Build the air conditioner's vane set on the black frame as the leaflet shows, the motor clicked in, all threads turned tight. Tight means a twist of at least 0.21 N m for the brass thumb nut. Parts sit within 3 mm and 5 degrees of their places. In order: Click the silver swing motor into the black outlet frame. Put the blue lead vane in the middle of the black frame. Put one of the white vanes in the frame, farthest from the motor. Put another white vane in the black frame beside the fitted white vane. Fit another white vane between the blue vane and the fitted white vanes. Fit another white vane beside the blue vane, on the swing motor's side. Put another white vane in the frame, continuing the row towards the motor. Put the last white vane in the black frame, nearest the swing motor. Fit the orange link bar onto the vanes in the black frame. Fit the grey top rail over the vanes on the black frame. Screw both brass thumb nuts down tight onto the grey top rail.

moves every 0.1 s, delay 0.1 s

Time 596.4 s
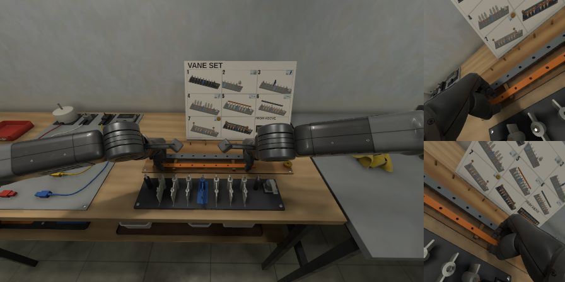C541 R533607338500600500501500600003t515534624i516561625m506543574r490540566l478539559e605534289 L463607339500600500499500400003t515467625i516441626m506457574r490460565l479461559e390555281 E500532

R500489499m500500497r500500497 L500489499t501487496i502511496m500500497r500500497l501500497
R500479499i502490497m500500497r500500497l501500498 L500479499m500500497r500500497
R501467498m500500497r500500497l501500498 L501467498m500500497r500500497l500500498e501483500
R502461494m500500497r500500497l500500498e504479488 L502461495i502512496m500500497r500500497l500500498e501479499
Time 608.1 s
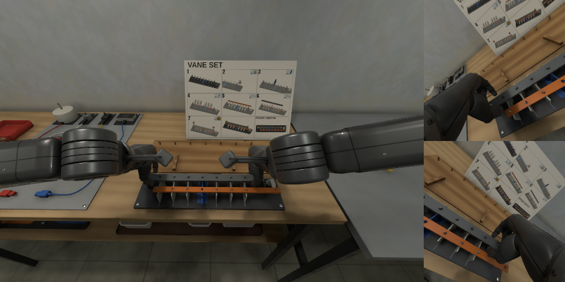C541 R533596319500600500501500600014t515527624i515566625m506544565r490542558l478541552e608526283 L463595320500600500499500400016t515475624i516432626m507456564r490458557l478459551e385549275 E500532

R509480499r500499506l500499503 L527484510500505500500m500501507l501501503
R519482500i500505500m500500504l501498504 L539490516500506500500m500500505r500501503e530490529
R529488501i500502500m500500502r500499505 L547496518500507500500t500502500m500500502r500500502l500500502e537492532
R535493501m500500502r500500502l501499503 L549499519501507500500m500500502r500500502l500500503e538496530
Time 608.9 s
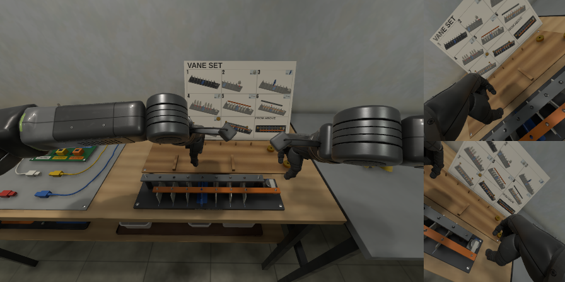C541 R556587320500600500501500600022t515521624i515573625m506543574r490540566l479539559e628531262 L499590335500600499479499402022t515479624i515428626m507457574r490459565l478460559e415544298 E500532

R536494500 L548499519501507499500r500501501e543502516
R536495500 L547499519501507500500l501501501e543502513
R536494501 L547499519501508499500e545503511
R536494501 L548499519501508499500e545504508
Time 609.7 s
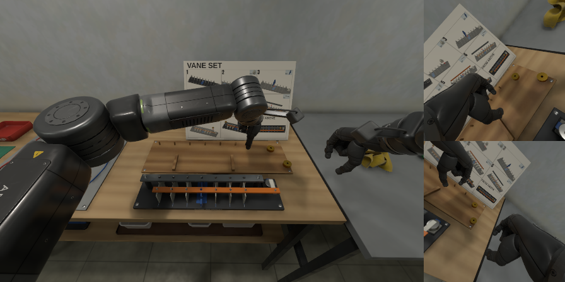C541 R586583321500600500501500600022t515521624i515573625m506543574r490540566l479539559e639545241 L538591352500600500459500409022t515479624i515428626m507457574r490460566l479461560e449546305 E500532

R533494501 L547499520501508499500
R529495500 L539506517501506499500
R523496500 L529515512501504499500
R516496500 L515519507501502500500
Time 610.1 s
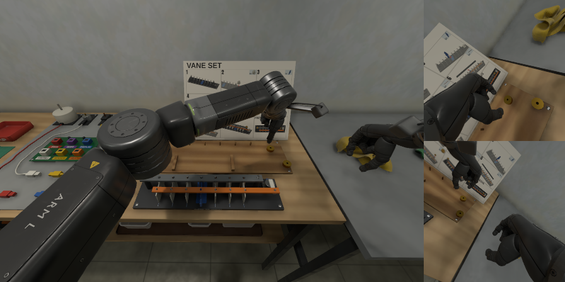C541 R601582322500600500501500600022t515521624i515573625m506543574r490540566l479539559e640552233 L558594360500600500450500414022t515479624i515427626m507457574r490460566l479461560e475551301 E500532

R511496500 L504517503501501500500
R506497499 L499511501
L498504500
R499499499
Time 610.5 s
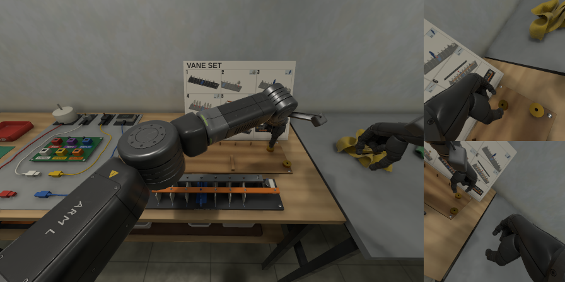C541 R604581322500600500501500600022t515521624i515573625m506543574r490540566l479539559e641553231 L560600361500600500449500414022t515479624i515427626m507457574r490460566l479461560e478554300 E500532

R499499499499500500500
hold
hold
hold
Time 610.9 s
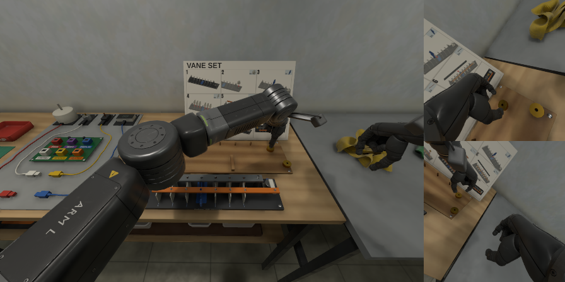C541 R604581322500600499501501600022t515521624i515573625m506543574r490540566l479539559e641553232 L560600361500600500449500414022t515479624i515427626m507457574r490460566l479461560e478554300 E500532

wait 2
R498499499 L498498498
L497498498
R498498499
hold
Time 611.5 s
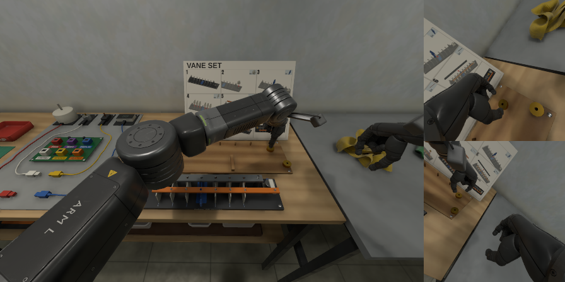C541 R604581322500600499501501600022t515521624i515573625m506543574r490540566l479539559e641553232 L559599361500600500449500414022t515479624i515427626m507457574r490460566l479461560e477554301 E500532

L499499499
hold
L499506498
L498515497t500498500i500502500e498506500
L497519498t500494500i500506500e499507501
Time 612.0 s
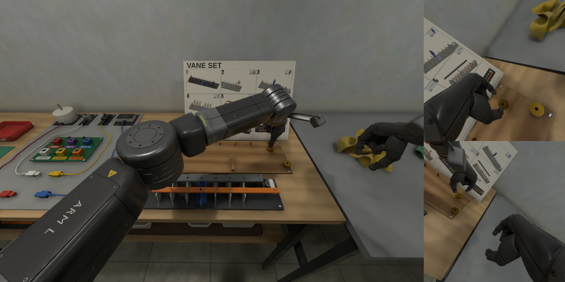C541 R604581322500600499501501600022t515521624i515573625m506543574r490540566l479539559e641553232 L559602361500600500449500414022t515479624i515428626m507457574r490460566l479461560e477556301 E500532

L498516499
L499510499t500495500i500506500
L499504498t500501500i500507500
Lt500501500i500507500
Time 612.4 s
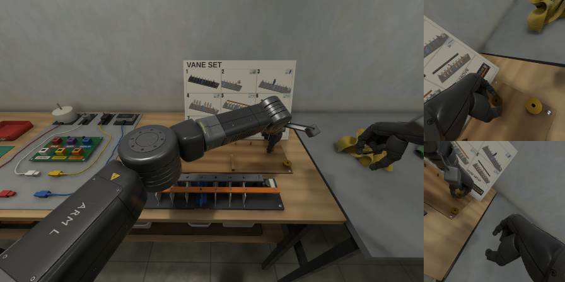C541 R604580322500600499501501600022t515521624i515573625m506543574r490540566l479539559e641553232 L559608360500600500449500414013t515474625i515433626m507457574r490460566l479461560e476557301 E500532

Lt500496499i500505499
Lt501489498i501506498m500499498r500499498l500500498
Lt502484496i502509496m500500497r500500497
Lt501486497i502510497m500500497l501500497
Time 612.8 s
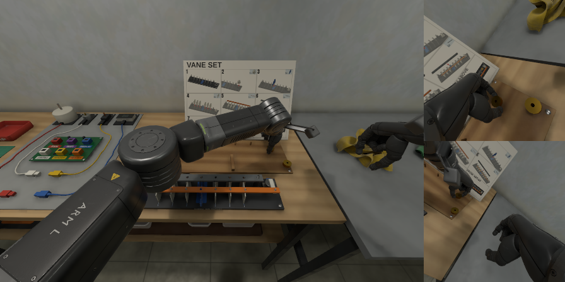C541 R604580322500600499501501600022t515521624i515573625m506543574r490540566l479539559e641553232 L559608360500600500449500414013t515474624i515436626m507456573r490460565l479461559e476558301 E500532

R497499501 L499492499t501487497i502512497m500500497r500500497
R494500502501499500500 L499482499m500500497r500500497l501499497
R491501503501498500500 L498470499i501513496m500500497r500500497
R489501504500497500500 L497460498
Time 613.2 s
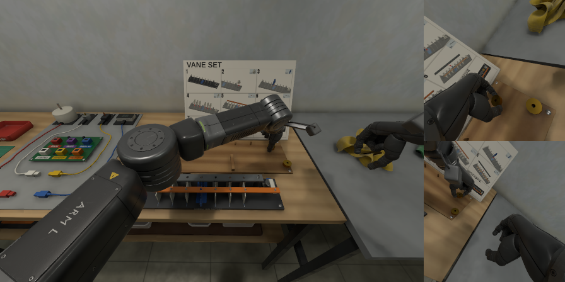C541 R603581323500600500500500600022t515521624i515573625m506543574r490540566l479539559e640552232 L559605360500600500449500414011t515472624i516435626m507456569r490460562l479461556e476556301 E500532

R487502505500496500500 L486460494500496500500m500500497r500500497l500500498
R486502506500496500500 L471468489500490500500
R483503508500496499500 L459480484500485500500e461482509
R481503509500495499500e497488512 L454491481500483500500m500500497r500499498l500499498e458486507
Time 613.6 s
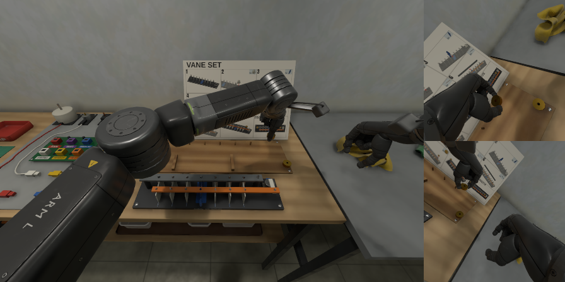C541 R597582326500600499494501600022t515521624i515573625m506543574r490540566l479539559e639549237 L551589357500600501458501409011t515473624i515436625m507456566r490460559l479460553e464546304 E500532

R481504509500495500500e496488512 L451498480499483500500e457488504
R480504510501495501500 L451500480499482500500
R479505510500494500500 L451499480499482500500m500499499r499499499l500499499
R479504510500494500500 L451500480499482500500
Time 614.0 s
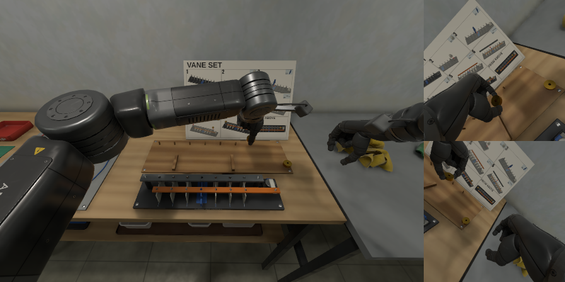C541 R589585331500600499486501599022t515521624i515573625m506543574r490540566l479539559e638544244 L531588349501600501483501401011t515473624i515436625m507456563r491459557l479459552e446542305 E500532

R479504510501494500500 L451500480500482500500
R479504510501494500500 L450500480500482501500r500498499e468494495
R480504510500495500500 L451499480499482501500e468492493
R479504510500495500500 L451499480499482501500
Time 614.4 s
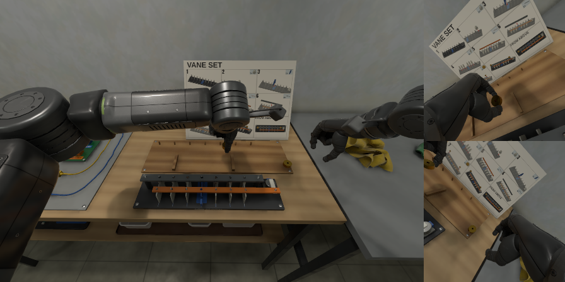C541 R581587335500600500478501597022t515521624i515573625m506543574r490540566l479539559e635540251 L510588341501600501509501400012t515473624i515436625m507456563r490458556l478458551e431540303 E500532

R479505510500494500500 L451500480499482500500
R480505510501494500500 L451500480499482500500
R483507509501495500500 L451499480499482501500e468493487
R487510507500496500500 L451499480499482501500e470482483
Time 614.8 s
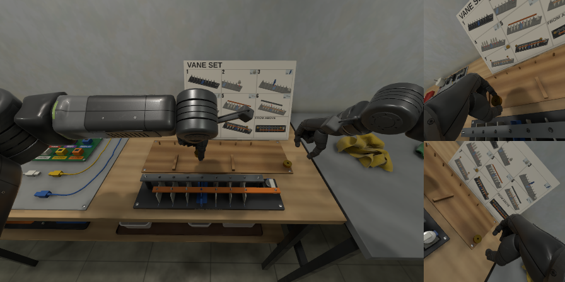C541 R572590340500600500469501595022t515521624i515573625m506543574r490540566l479539559e632538259 L489588333501600501535500406012t515473624i515436625m507456563r490457556l478458551e417539298 E500532

R491512503e495499509 L451499480499482500500e471475478
R495513501e498500505 L451500480499482500500e471476475
R498510500e499501502 L454499481500483500500e473482477
R499511499 L459501483499485501500e476490480
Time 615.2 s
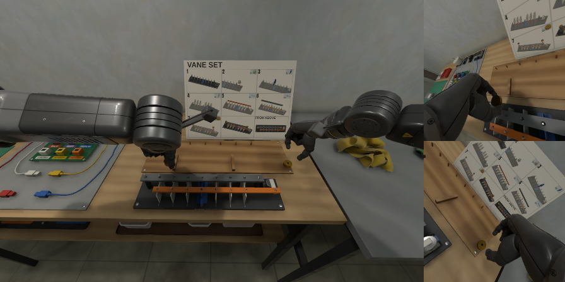C541 R569596342500600499467501594022t515521624i515573625m506543574r490540566l479539559e630538262 L468588325501600501559500419012t515473624i515436625m507456563r490457556l478458551e404529288 E500532

R499507499 L470503488499489501500e485491485
R499505499 L481505492499493500500e491494490
R500502499 L490504495
R500501499
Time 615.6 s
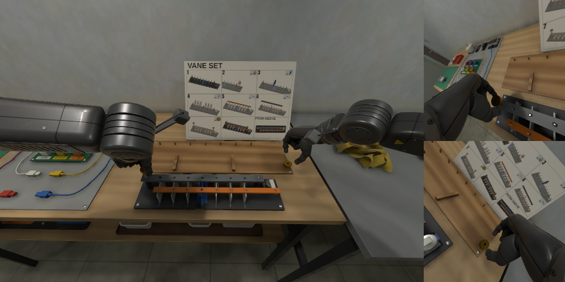C541 R569599342500600499467501594022t515521624i515573625m506543574r490540566l479539559e630539262 L458589321501600500569500428012t515473624i515436625m507456563r490457556l478458551e400527284 E500532

L499500499500500501500
hold
hold
hold
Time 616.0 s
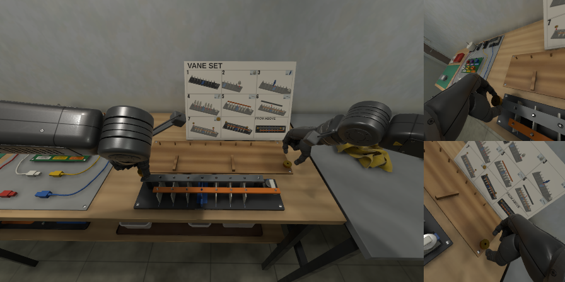C541 R569600342500600499467501594022t515521624i515573625m506543574r490540566l479539559e630539262 L457590320500600500570500428012t515473624i515436625m507456563r490457556l478458551e399528283 E500532

hold
hold
hold
L500499500
L501499500
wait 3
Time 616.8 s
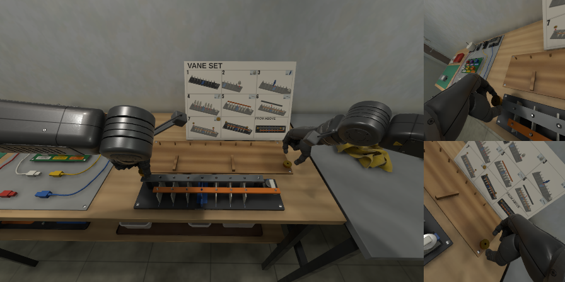C541 R569600342500600499467501594022t515521624i515573625m506543574r490540566l479539559e630539262 L457590320500600500570500428012t515473624i515436625m507456563r490457556l478458551e400528284 E500532

R499508498
R498516497t500502500i500497500
R498518497t500504500i500495500
R499515499 L499499499
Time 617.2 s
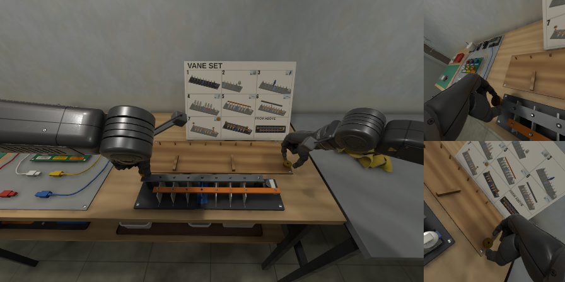C541 R569605342500600499467501594019t515522624i515571625m506543574r490540566l479539559e630541263 L457590320500600500570500428012t515473624i515436625m507456563r490457556l478458551e400528284 E500532

R499509499t500504500i500495500
R500503499t500503500i500495500
Rt500503500i500495500
Rt500503500i500497500
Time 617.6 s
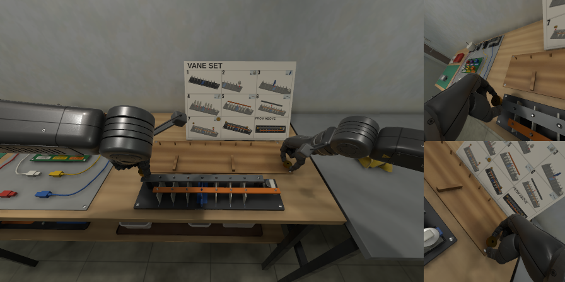C541 R569608342500600499467501594014t515526624i515566626m506543574r490540566l479539559e630542263 L457590320500600500570500428012t515473624i515436625m507456563r490457556l478458551e400528284 E500532

Ri500496499
Rt501507499i501493498m500500498r500500498l500501498
R499497499t501511497i502489496m500500497r500500497l501500497
R499490499i502490497m500500497l501501497
R499479499t501512497i501489497m500500497r500500497l501501498
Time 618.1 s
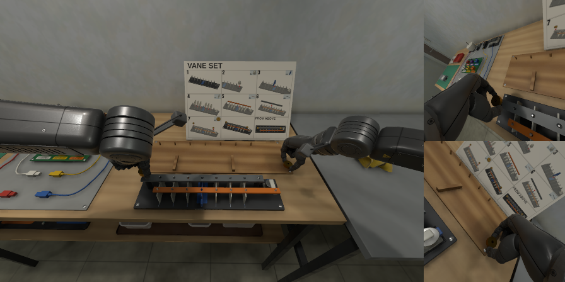C541 R569607341500600499467501594012t515527624i516564625m507543572r490540564l479539557e630542263 L457590320500600500570500428012t515473624i515436625m507456563r490457556l478458551e399528284 E500532

R499468499m500500497r500500497l501501498
R497460497500499500500m500500497l500500498
R488462491500495500500m500500497r500500497l500500498e499487496
R477470484500491500500e497487499
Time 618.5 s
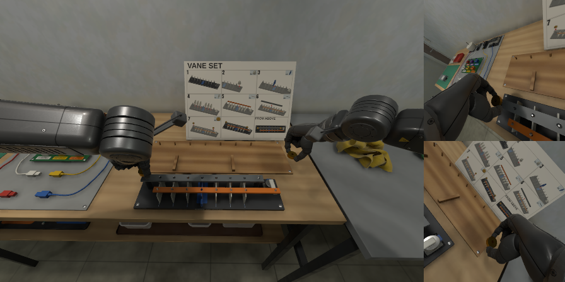C541 R568594341500600500466500594012t515527624i515564625m507543568r490540561l479540555e631539262 L457590320500600500570500428012t515473624i515436625m507456563r490457556l478458551e399528284 E500532

R467483477500487500500m500500497r500501497l500501498e496492503
R460493472500485500500e495494506
R458499470500484500500m500500497r500501498l500501498e494493508
R459499470500484501500e492494510
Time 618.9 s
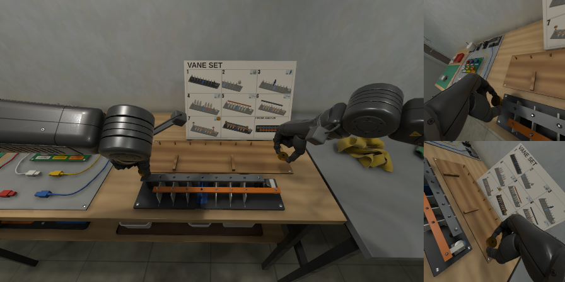C541 R551588329501600500445500584012t515527624i515564625m507543565r490541558l479541552e628534263 L457590320500600500570500428012t515473624i515436625m507456563r490457556l478458551e400528283 E500532

R464499473500485501500m500501498r499501498e492495510
R470501478500487501500e492496510
R480503486500492500500
R488505491500496500500
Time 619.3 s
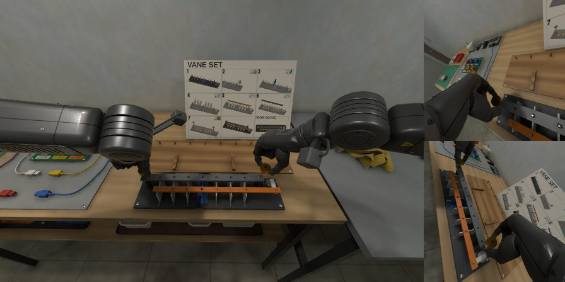C541 R538588320500600500431500572012t515527624i515564625m507544563r490542556l478541551e625531267 L457590320500600500570500428012t515473624i515436625m507456563r490457556l478458551e400527283 E500532

R495503495
hold
hold
hold
hold
